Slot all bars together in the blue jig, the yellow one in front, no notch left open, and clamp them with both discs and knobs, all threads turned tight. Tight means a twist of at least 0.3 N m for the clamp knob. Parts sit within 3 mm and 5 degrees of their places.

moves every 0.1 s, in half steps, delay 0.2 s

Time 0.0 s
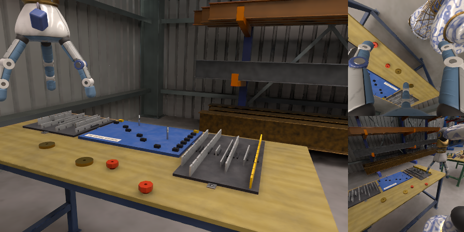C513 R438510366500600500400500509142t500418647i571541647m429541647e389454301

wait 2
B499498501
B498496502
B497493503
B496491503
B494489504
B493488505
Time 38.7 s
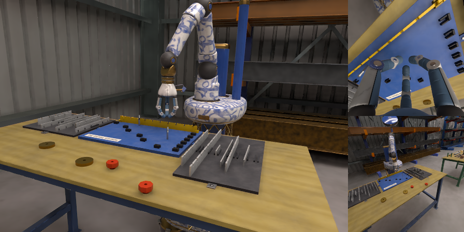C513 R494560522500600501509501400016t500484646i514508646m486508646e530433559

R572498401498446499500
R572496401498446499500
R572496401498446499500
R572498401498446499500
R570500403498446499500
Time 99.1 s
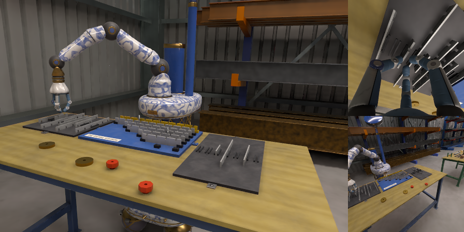C513 R347567565500600499593499462017t500483647i515508646m486508647e412461590

hold
R502506501
R502514501
R502518501
R500520500
R500520500
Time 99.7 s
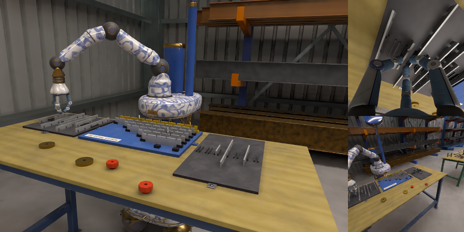C513 R347568565500600499593499462017t500483647i515508646m486508647e411462590

R500518500
R500514500
R500508500
hold
hold
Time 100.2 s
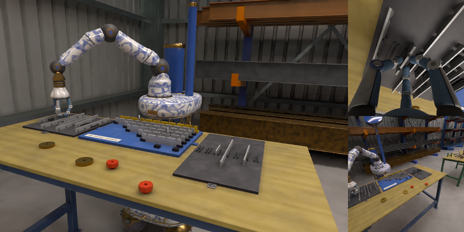C513 R348573565501600499593499462017t500483647i515508646m486508647e410464590

hold
R500500500t500505500i496498500m504497500
hold
Rt500505500i496498500m504497500
R500500500t500503500i496498500m505497500
Rt500500499i496497500m505497500
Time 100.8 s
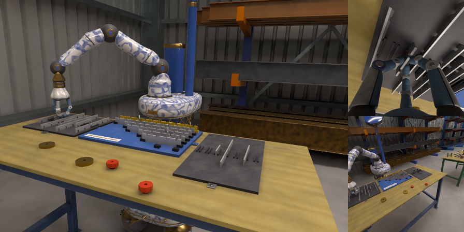C513 R347574565500600499593499462010t500487647i512507647m489507647e410464590

Ri500499500m505497500
Rt500500499m506496499
Rt500512495i488493493m512493492
R500498500t500522489i476486483m522486482
R500494500t500528483i469482474m528482473
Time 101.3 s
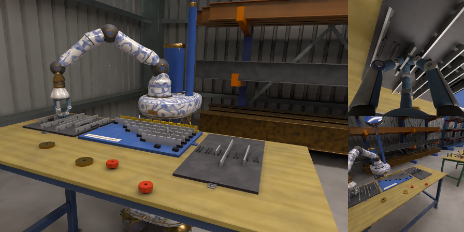C513 R347574565500600499593499462006t500486647i510506647m494504648e410464590

R500484500m527482474
R502472501500502500500t500526483
R503458500500504500500m528482473
R508448496500506500500
R526452482500510500500
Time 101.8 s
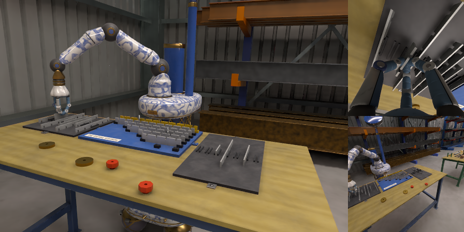C513 R348568565500600499592499461000t500489646i506504645m496504646e412461590

R547464468500516500500t500525484
R570478453500524500500
R588488439501528498500
R600494430501530498500
R605498426498532499500
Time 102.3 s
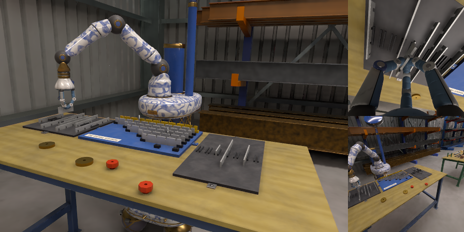C513 R360560557500600499585500447000t500489646i506504645m496504646e420453588

R607498428498532499500
R607498428501532498500e563480460
R607498428501534498500e564484458
R608500426500534500500
R607500428498532499500
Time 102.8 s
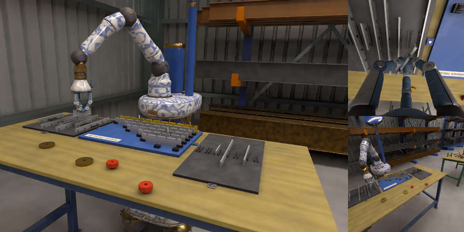C513 R389560537500600500566500425000t500489646i506504645m496504646e436445578

R607500428500532497500
R607498428500534497500
R607498428500534500500
R607498428500532500500
R605500426498532499500
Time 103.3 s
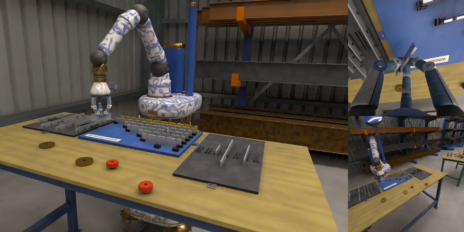C513 R419560518500600500539500408000t500489646i506504645m496504646e453443568

R606500425498532499500
R608500426500534500500
R607498428500534500500e564524465
R607498428498532499500e564528465
R607498428498532499500
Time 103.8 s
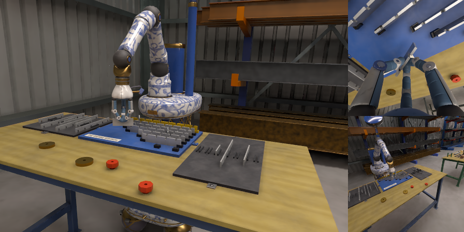C513 R448560498500600500509500400000t500489646i506504645m496504646e469446559

R607500428498534499500
R605500426498534499500
R603502430498532499500
R592508437498528499500
R577516448498524499500
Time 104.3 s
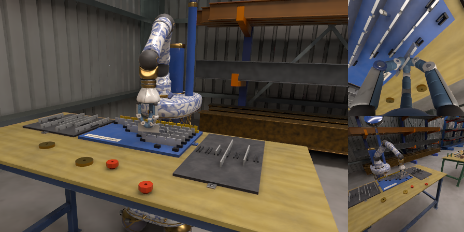C513 R481560476500600500475500403000t500489646i506504645m496504646e488459548

R552526464498516499500
R528532479498508499500
R510526490
R502518497
hold
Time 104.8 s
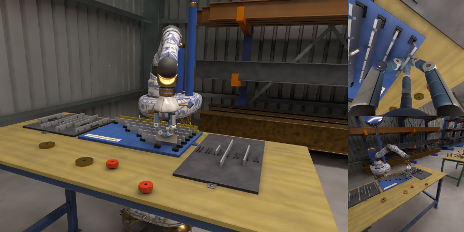C513 R494566468500600501462501407000t500489646i506504645m496504646e494469542

R499502502
R499500502
hold
hold
R499504502500502500500
R498510503
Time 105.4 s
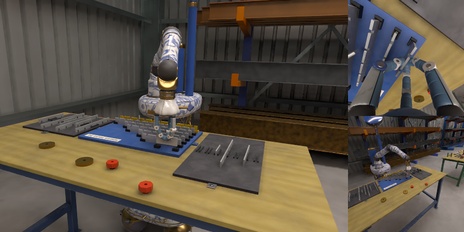C513 R494568468501600500462500407000t500489646i506504645m496504646e494471542

R498512503
R499512502
R499510502
R500510500
R500510500
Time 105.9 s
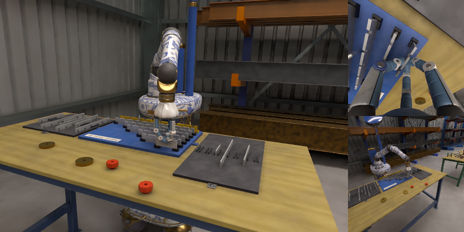C513 R494571468501600500462500408000t500489646i506504645m496504646e494472541

R500508500
R499506502
hold
R500502500
hold
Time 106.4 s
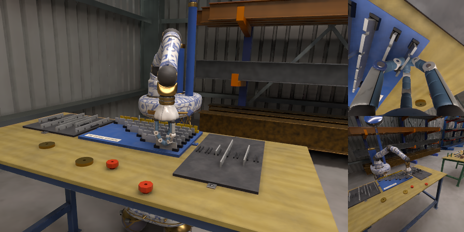C513 R494573468501600500462500408000t500489646i506504645m496504646e494473541

hold
Rt500520489i478487483m522486482
R498500499t500507497i492495495m508495495
Rt500499500i501500500m499500500
Rt500499500i501501500m499501500
Rt500498499i501501499m499500499
R500500500t500498499i501501499m498501499
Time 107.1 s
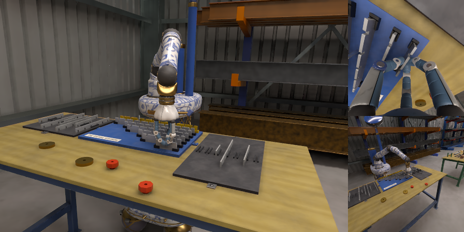C513 R493573468501600500462500408003t500487647i507505646m494505647e494473540

R500496500t500496500i504502500m495502500
R499490502t500495500i505502501m493503500
R499486502t500497500
R500482500t500501500i503501501
R500474500m498500501
R500466500t500501500
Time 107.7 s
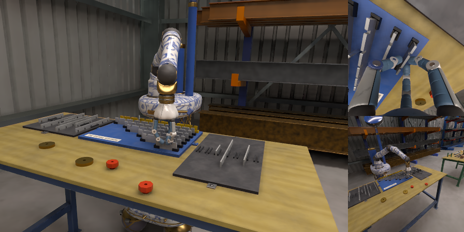C513 R493571468501600500462500408016t500482646i512508646m488508646e494472541

R500462500i501500500
R502462501m499500500
R502470501
R500480500503500500500
hold
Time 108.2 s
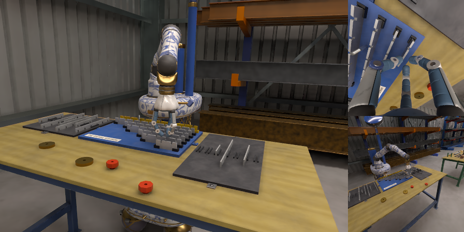C513 R493563468501600500462500408016t500483646i514508646m486508647e493468543

hold
hold
hold
B497493500
B491483500
R496496505 B485472500
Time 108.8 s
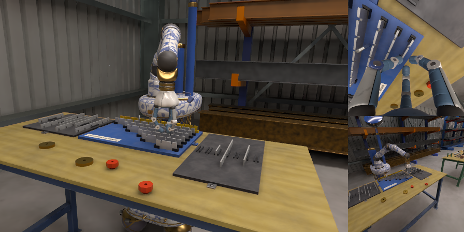C513 R493561468501600501462501408017t500483646i514508646m485509647e492468544

B482466500
B482465500
B484469500
R501500498 B489478500
B495490500
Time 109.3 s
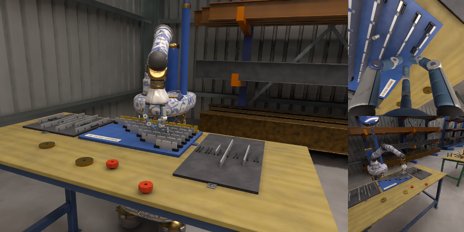C513 R483560481501600501462501408017t500483646i514508646m485509647e483467556

hold
hold
hold
hold
hold
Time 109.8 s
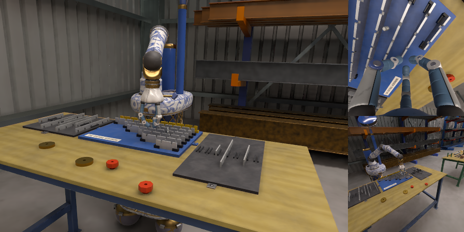C513 R479560485501600501462501408017t500483646i514508646m485509647e478467561

hold
R490500507500496500500
R478500516500492500500
R461498528500484500500
R446498539500476500500
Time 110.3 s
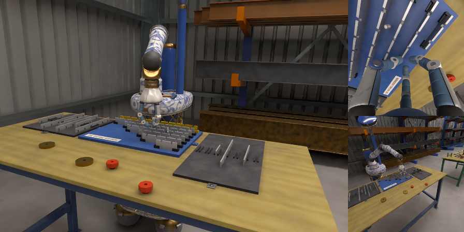C513 R477561486501600501464501407017t500483646i514508646m485509647e478467561

R426500555500466500500
R411500566500458500500
R400500573500454500500
R398500576500454500500
R394500578502452501500
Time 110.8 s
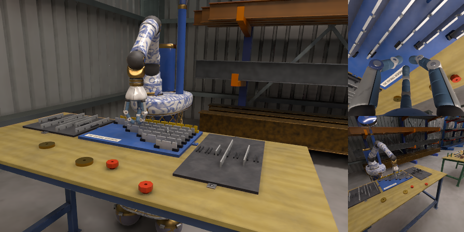C513 R455561502501600500497500400017t500483646i514508646m485509647e466453569

R394500578502452501500
R395502576503452500500
R394502578502452501500
R395500576502450501500
R397500578500450500500
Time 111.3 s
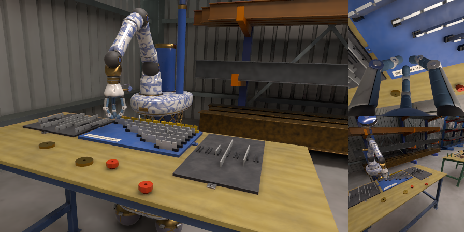C513 R426561523500600500541500409017t500483646i514508646m485509647e448444580

R395500576500452500500e448490536
R395500576502452501500
R398502576502452501500
R398504576502452501500
R408510569502458501500
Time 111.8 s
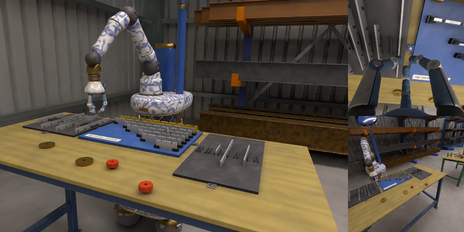C513 R400561541501600500575499433017t500483646i514508646m485509647e436442588

R424516555502464501500
R448526536500476500500
R470534523499486502500
R487528510
R499516502
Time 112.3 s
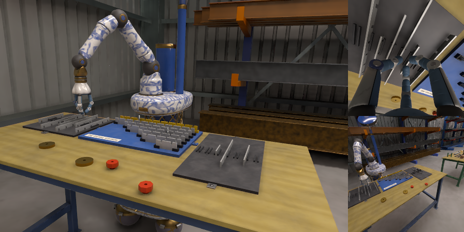C513 R379567556501600500592499461017t500483646i514508646m485509647e420445596

R501508498
R500504500
hold
R500500500
hold
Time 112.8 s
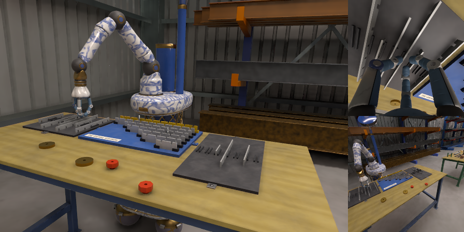C513 R379570557500600500592500462017t500483646i514508646m485509647e419447595

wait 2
R501508498501500498500
R501516498
R500518500
R500518500
R500518500
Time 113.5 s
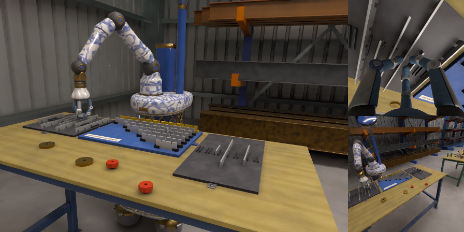C513 R379572556501600500592499462017t500483646i514508646m485509647e418448594

R500516500
R500510500
R500504500
R500502500
hold
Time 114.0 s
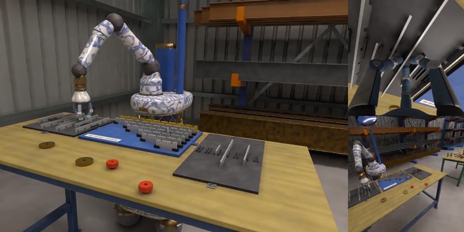C513 R379576556501600500592499461017t500483646i514508646m485509647e416450593

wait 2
R500500500t500504500i496498500m504497500
hold
Rt500504500i496498500m505497500
Rt500504500i496498500m504498500
Rt500503499i496497498m505497498
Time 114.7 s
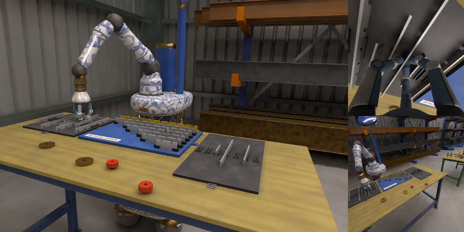C513 R379576556501600500592500462012t500486646i512507646m488507647e416450593

Rt500514492i482489488m519489487
Rt500524484i472483475m529483474
Rt500524484m526484477
R500496500t500523485i475485478m525485478
R500492500t500524485i474484477m526484477
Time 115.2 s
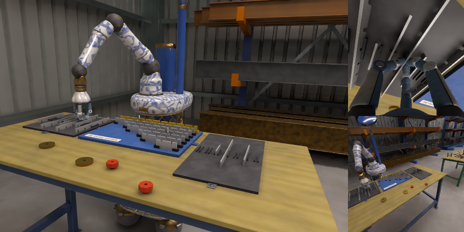C513 R379576556501600500592500462000t500489645i505504644m495504644e416450593

R500484500t500525484i473483476m527483475
R500474500i473483475
R502454501t500524484
R506438499i474483476
R522438491m527483476
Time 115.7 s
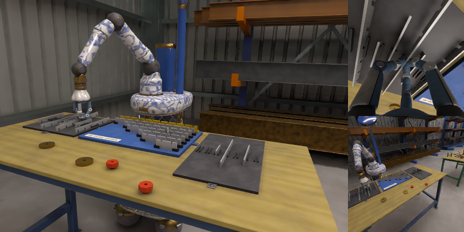C513 R379572556501600500592500462000t500490645i505504644m495504644e418447595

R542446481498498499500i474484477
R570462470m526484476
R594474461499500502500t500523485
R610484453
R617490450498500499500m526484477
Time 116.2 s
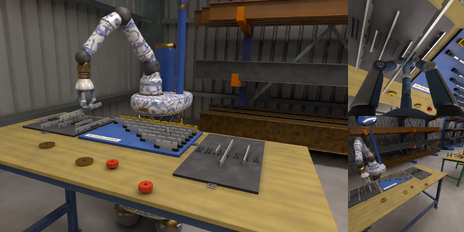C513 R391559552500600499593499462000t500490645i505504644m495504644e430439598

R619494452498500499500i475484478
R620494450497500500500
R620492450
R619494452498500499500
R618494449m525484477e551502478
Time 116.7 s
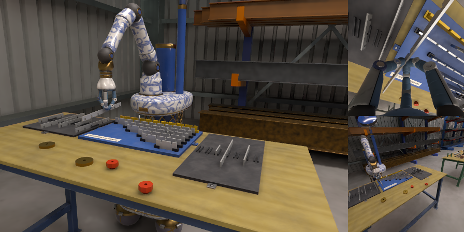C513 R423556538499600498593500462000t500490645i505504644m495504644e445436594

R620492450497500500500
R620492450
R617492450497500500500
R618492449
R620494450
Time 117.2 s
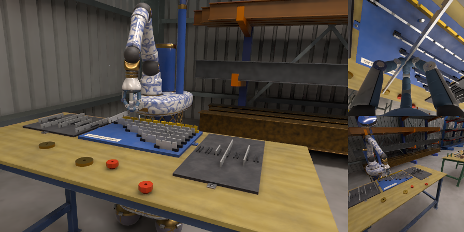C513 R453555527498600497592500462000t500490645i505504644m495504644e456437589

R620494450496498499500
R618492449
R617492450497500500500
R616494452497500500500
R605502456
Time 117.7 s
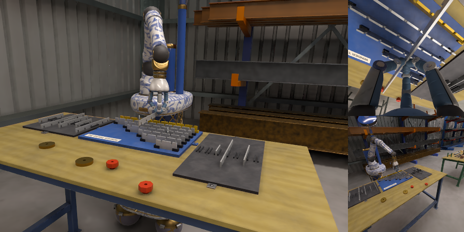C513 R486553513498600496593500462000t500490645i505504644m495504644e469443580

R588510463496500499500
R562524474
R538536483
R516544492
R504544498
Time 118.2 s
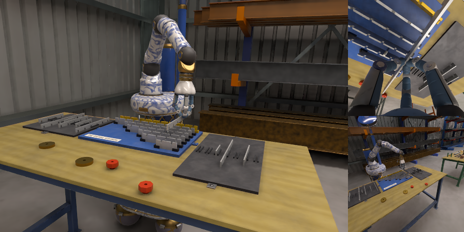C513 R512556503497600494593500462000t500490645i505504644m495504644e482454571

R499534502
R497518500e510506497
R497508500
hold
hold
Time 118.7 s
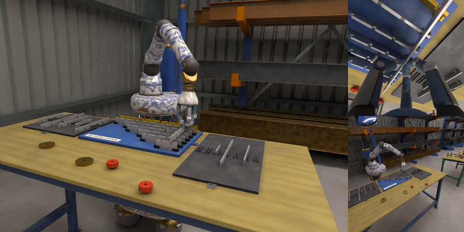C513 R514566501498600494593500462000t500490645i505504644m495504644e486460568

R500498500
hold
hold
hold
R500500503499500502500
R501502506
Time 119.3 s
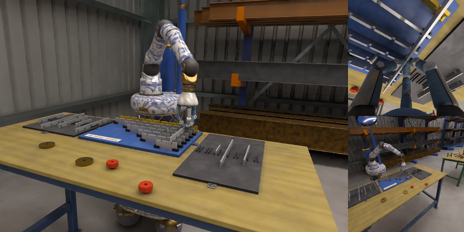C513 R514566501498600494593500462000t500490645i505504644m495504644e486460568

R501502506
R500506503
R502510501500500503500
R502512501
R500510500
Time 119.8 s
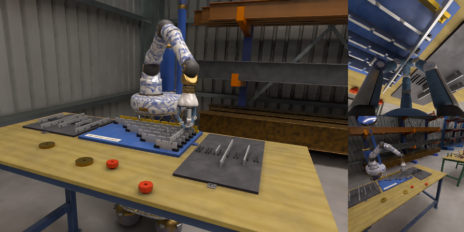C513 R514568502497600493593500462000t500490645i505504644m495504644e486460568

R499510502
R499510502
R500510500
R500506500
R500504500
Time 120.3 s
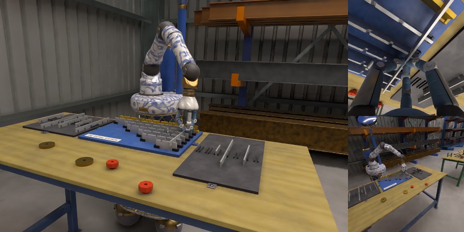C513 R514571502496600493593501462000t500490645i505504644m495504644e487462567

hold
hold
Rt500518490i480488485m520487484
R502500501t500506497i493495496m507495496
Rt500499500i501500500m499500500
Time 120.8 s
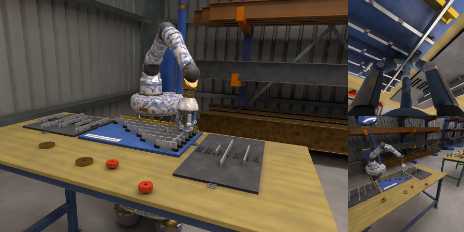C513 R514572502496600493593501462000t500490645i505504644m495504644e487463566

Ri501501500m499501500
R500498500t500499499i502501500m499501499
Rt500499499i502502500m499501499
R500494500t500498499i503502500m498501499
R500488500t500498499i504502500
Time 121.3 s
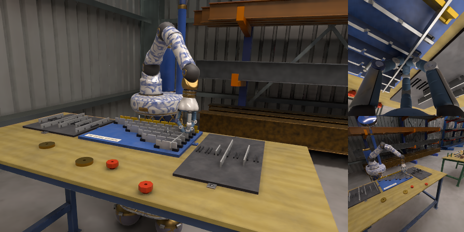C513 R515572502496600493593501462005t500487646i507505644m492505645e488463566

R500482500i503501500m499501500
R500474500t500499500i504501501m496502501
R500456500t500499501i504501502m495502502
R498442503t500498502i504502502m495502502
R484446508501500498500
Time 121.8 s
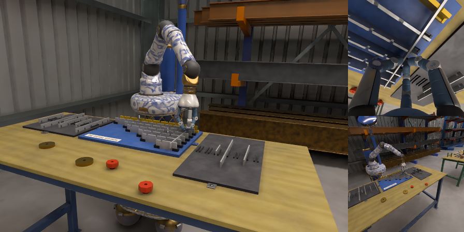C513 R515565502496600493593501462012t500484645i512507645m489507645e487459569

R465458514i502501501m498501501
R438474523
R414486535
R395494544503500500500
R384500548i501500500
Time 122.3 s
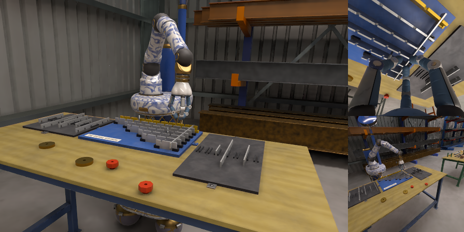C513 R505556506497600493593500462018t500483647i514509646m485509646e481451574

R380504550503500500500
R380504550503500500500
R380504550503500500500
R380506550503500500500
R380506550
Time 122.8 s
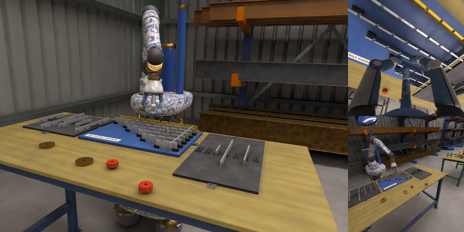C513 R469556520498600495593500463019t500482647i515509646m485509646e462440584

R380504550503500500500
R381504548
R380504550503502500500
R380504550
R381504548503500500500
